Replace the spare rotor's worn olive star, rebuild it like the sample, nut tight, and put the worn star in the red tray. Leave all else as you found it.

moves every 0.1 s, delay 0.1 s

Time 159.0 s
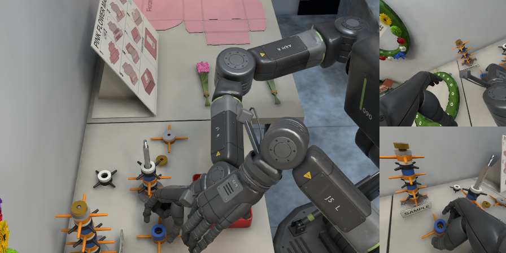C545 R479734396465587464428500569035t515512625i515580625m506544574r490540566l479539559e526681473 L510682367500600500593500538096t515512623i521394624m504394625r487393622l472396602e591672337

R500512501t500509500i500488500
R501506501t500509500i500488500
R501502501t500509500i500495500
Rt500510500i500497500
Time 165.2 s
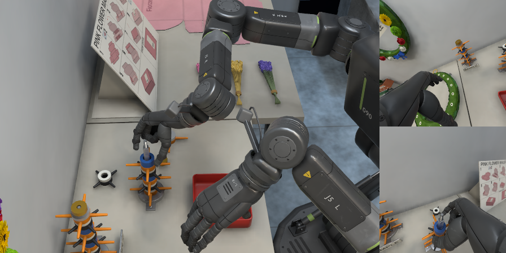C545 R473703429465587464428500569041t515507625i515584626m506543571r490542561l478541556e521664506 L510682367500600500593500538096t515512623i521394624m504394625r487393622l472396602e591672338

R498495526500493500500t500499500i500503500m500500502r500500502l500500502
R492499538500488500500m500500501r500500502
R484501544500483500500m500500501r500500502
R473506537500481499500r500500502e510511547
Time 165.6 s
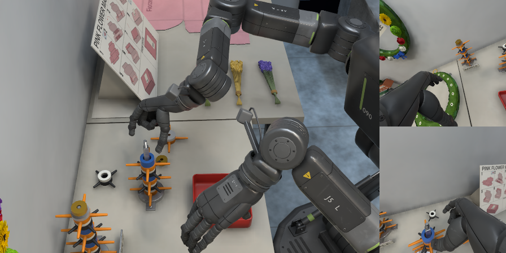C545 R470701440470587461420500560047t515504624i515589625m506543574r490542563l478541558e522664518 L510682367500600500593500538096t515512623i521394624m504394625r487393622l472396602e591672337

R466511524500481500500l501499501e508511531
R462515510500481500500r500499501e503511513
R462518499500481500500r500499501e499513501
R464522491500481500500l500499501e495514489
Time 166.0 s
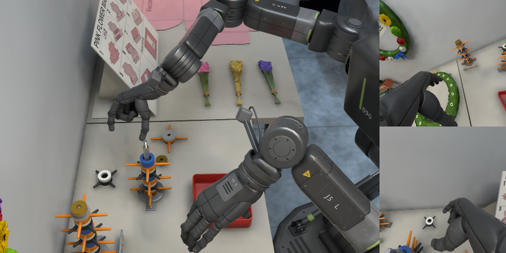C545 R457706448483587454407500536047t515504624i515589625m506543574r490541565l479540559e525669532 L510682367500600500593500538096t515512623i521394624m504394625r487393622l472396602e591672338

R468526486499482501500r500499501e493516483
R472532482499481501500
R478538482500482500500
R486537485500485500500
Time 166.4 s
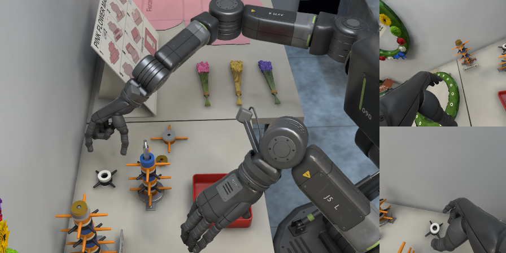C545 R444719443496587451400501510047t515504624i515589625m506543574r490540566l478539560e523675526 L510682367500600500593500538096t515512623i521394624m504394625r487393622l472396602e591672337

R494532490499490501500
R499523494499495501500
R502513497500498500500
R502505499
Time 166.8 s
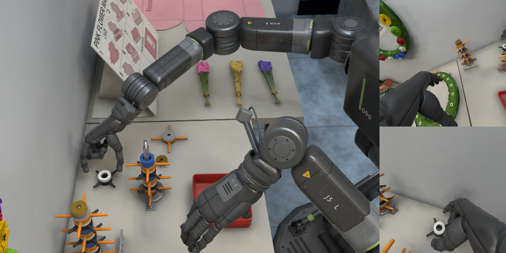C545 R441730439502587450400500497047t515504624i515589625m506543574r490540566l478539560e521683520 L510682367500600500593500538096t515512623i521394624m504394625r487393622l472396602e591672337

hold
hold
hold
R502505499t500505500i500494500
R503510499499501501500t500511500i500488500
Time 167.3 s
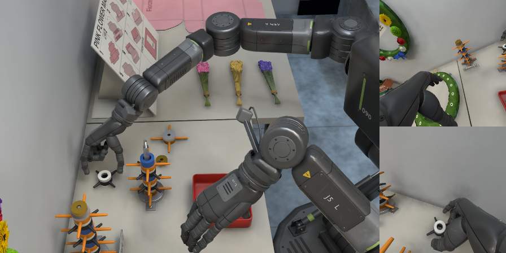C545 R441732439502587450400500497047t515504624i515589625m506543574r490540566l478539560e521684520 L510682367500600500593500538096t515512623i521394624m504394625r487393622l472396602e591672337

R503514499t500511500i500488500
R501512500t500510500i500488500
R501508500t500509500i500488500e499501495
R501504500t500509500i500488500e499499496
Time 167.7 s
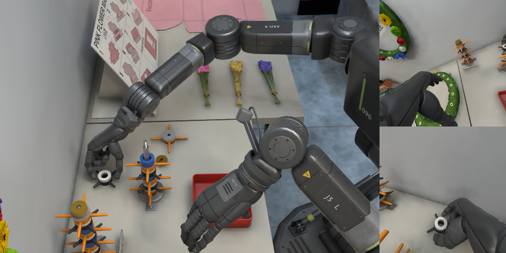C545 R442737439501586450400500498027t515516625i515574625m506543574r490540566l478539560e522686520 L510682367500600500593500538096t515512623i521394624m504394625r487393622l472396602e591672337

Rt500509500i500495500
Rt500503500
Rt501502499i501495499m500500499r500500499l501500499
Rt500506498i501489497m500500497r500500497l501500497
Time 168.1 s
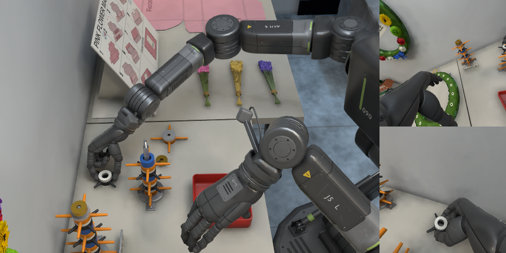C545 R442738439501586450400500498019t515522625i515569626m506543574r490540566l478539560e522686520 L510682367500600500593500538096t515512623i521394624m504394625r487393622l472396602e591672337

Rt501509498i502487497
R502497500i501490497m500500497r500500497
R502487500t501512498i501489498m500500497r500500497l501501497
R503474500m500500497
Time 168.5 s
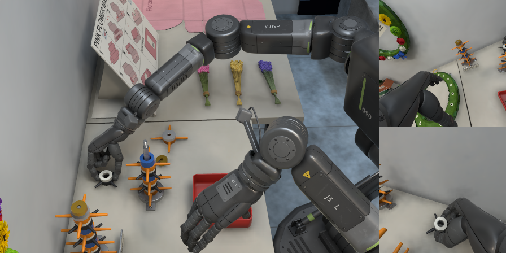C545 R442738439501587450400500498019t515521624i516566625m506543571r490540563l479539557e522686520 L510682367500600500593500538096t515512623i521394624m504394625r487393622l472396602e591672337

R506458498m500500497r500500497
R511449497i502489497m500500497r500500497l500500498
R514443496
R516444496m500500497r500501497l500500498e501473504
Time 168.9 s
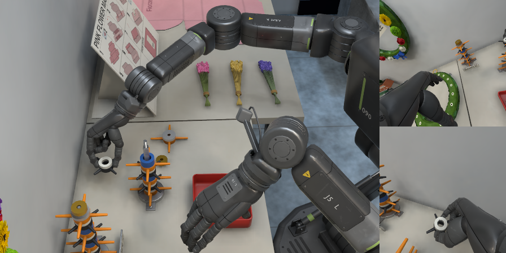C545 R444721438501586450400499498018t515521624i515566626m506544567r490540559l479540554e522680522 L510682367500600500593500538096t515512623i521394624m504394625r487393622l472396602e591672337

R518444495e501472502
R521446494e501474500
R526449492i501489497m500501498r500501499l500501499e503477502
R531453490
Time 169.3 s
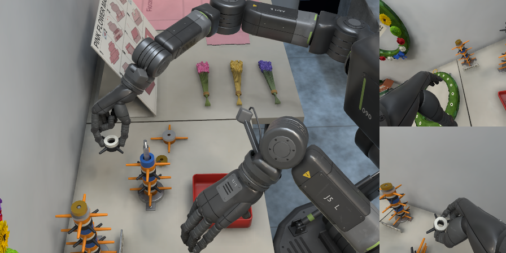C545 R452699436501586450400500498019t515521624i516566625m506544565r490541557l479540552e523669524 L510682367500600500593500538096t515512623i521394624m504394625r487393622l472396602e591672337

R538464487
R542474485m500501499r499501499l500501499
R538488486501499499500
R528497489
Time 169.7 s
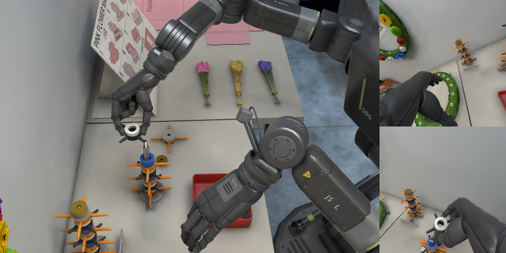C545 R467686431501586450400499498019t515521624i515566625m506545563r490542556l478541551e524662526 L510682367500600500593500538096t515512623i521394624m504394625r487393622l472396602e591672337

R516501493
hold
hold
hold
R500500501499500500500
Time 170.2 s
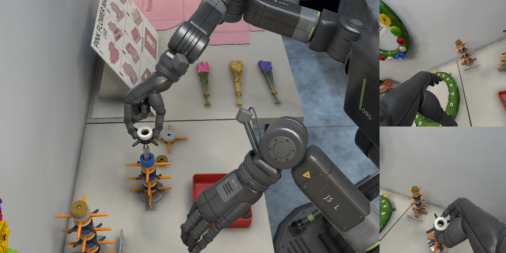C545 R472686428502587451400500497019t515521624i515566625m506545563r490542556l478542551e524661526 L510682367500600500593500538096t515512623i521394624m504394625r487393622l472396602e591672338

R499503501499500501500
R499509501
R500515500e499505500
R501518500e499505500
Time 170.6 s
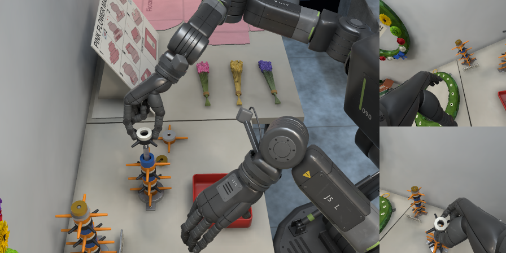C545 R472688428501586450400500497019t515521624i515566625m506545562r490542556l478542551e524662526 L510682367500600500593500538096t515512623i521394624m504394625r487393622l472396602e591672338

R501518500
R501520500
R501521500
R501518500
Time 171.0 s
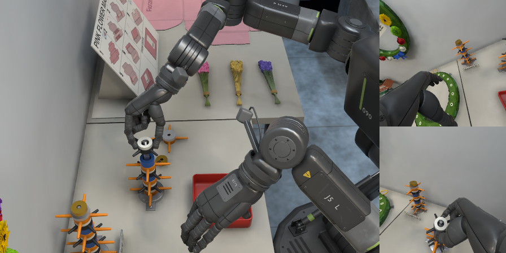C545 R471696428501586450400500497019t515521624i515566625m506545562r490542556l478542551e524665527 L510682367500600500593500538096t515512623i521394624m504394625r487393622l472396602e591672338

R501514500
R501507500
hold
hold
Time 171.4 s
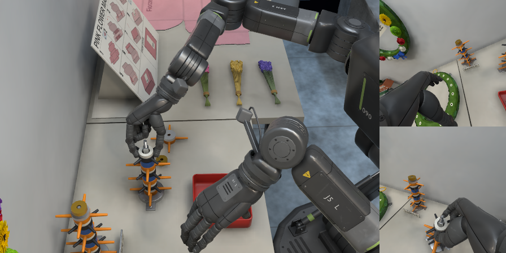C545 R471702428501586450400500497019t515521624i515566625m506545562r490542556l478542551e524668528 L510682367500600500593500538096t515512623i521394624m504394625r487393622l472396602e591672338

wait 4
R501498500
hold
hold
hold
R501498500t500506499i500494499
Rt500501500i500499500
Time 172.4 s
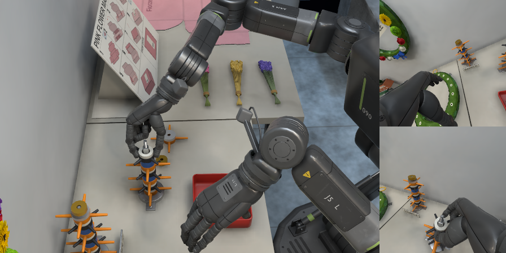C545 R471702428501586450400500497019t515521624i515566625m506545562r490542556l478542551e524668528 L510682367500600500593500538096t515512623i521394624m504394625r487393622l472396602e591672338

Rt500499500i500501500
R501498500t500498500i500502500
R501497500t500498500i500502500
R501494500t500497500i500503500
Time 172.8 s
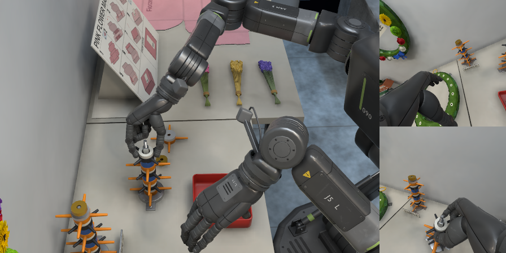C545 R471702428501586450400500497022t515519625i515568626m506545562r490542556l478542551e524668528 L510682367500600500593500538096t515512623i521394624m504394625r487393622l472396602e591672338

R501488501t500493500i500510500m500499504r500500503l500499503
R502482501t500488500i500515500m500498507r500499503
R502484502t500486500i500517500m500499508r500498507l501498506
R503490505500501500500t500491500m500499507r500499505
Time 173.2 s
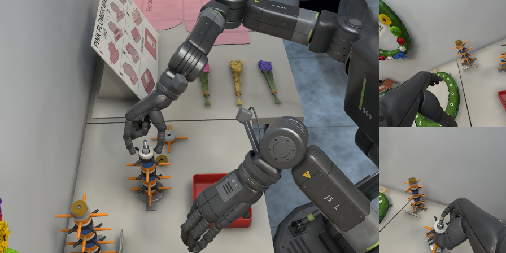C545 R471698428501586450400500497033t515513625i515577626m506544566r490542558l478541553e524666527 L510682367500600500593500538096t515512623i521394624m504394625r487393622l472396602e591672338

R505499516500505500500t500497500m500500505l500500503e504497511
R508505528500509500500r500500502l500500502e508499522
R511512538500513500500r500500502l500500502e511502529
R513515544500516500500m500500501r500500502l501499502
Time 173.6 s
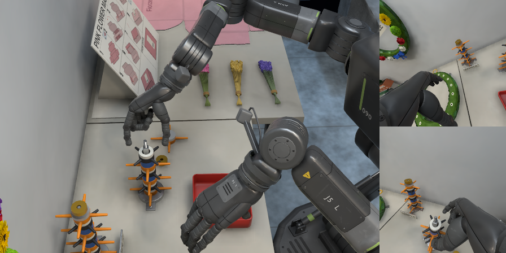C545 R473697434498586450400500504046t515505625i515588626m506543573r490540563l478540557e526665532 L510683367500600500593500538096t515512623i521394624m504394625r487393622l472396602e591672337

R513517544500518500500r500500502l501500501
R512517541500519500500l501500501
R511518537500519499500
R511520535500519499500
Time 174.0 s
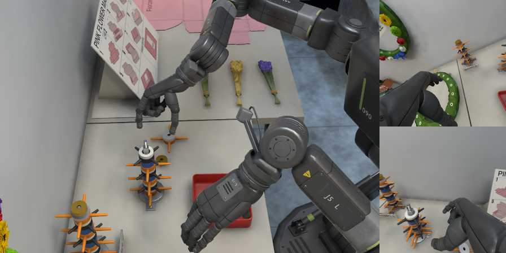C545 R477704452485586451404499528046t515505625i515588626m506543574r490540566l479539559e531668544 L510682367500600500593500538096t515512623i521394624m504394625r487393622l472396602e591672338

R511522535500518500500
R511525534500518500500
R509532531501518499500e504510506
R507538525501518499500e500510501
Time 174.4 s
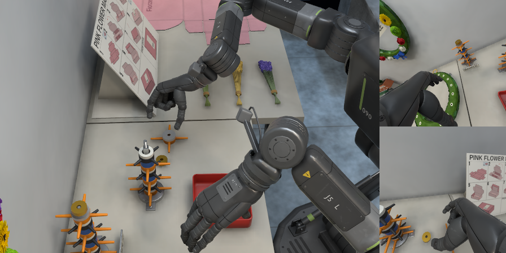C545 R481713467474586456414500552046t515505625i515588626m506543574r490540566l479539560e535672551 L510682367500600500593500538096t515512623i521394624m504394625r487393622l472396602e591672338

R506537515500514500500
R504531508500510500500
R502522503
R501512500500502500500
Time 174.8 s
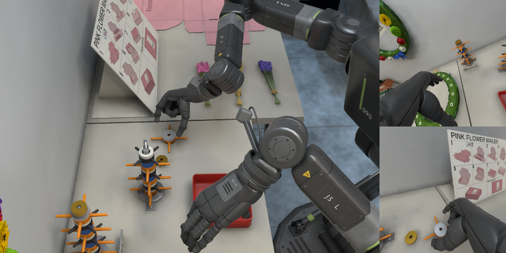C545 R483728474466586463427501568046t515505625i515588626m506543574r490540566l479539560e535677551 L510682367500600500593500538096t515512623i521394624m504394625r487393622l472396602e591672338

R501504499
hold
R501499500
hold
hold
